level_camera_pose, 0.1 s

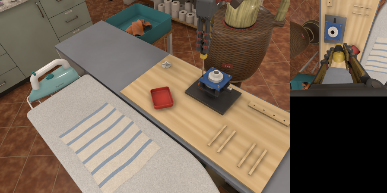R 165 455 632, 1 100 1, -58 1 -82, 30. Camera 747, -9 75 66, 99 12 0
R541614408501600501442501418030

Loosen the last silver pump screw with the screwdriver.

R541614408500600501418501442022
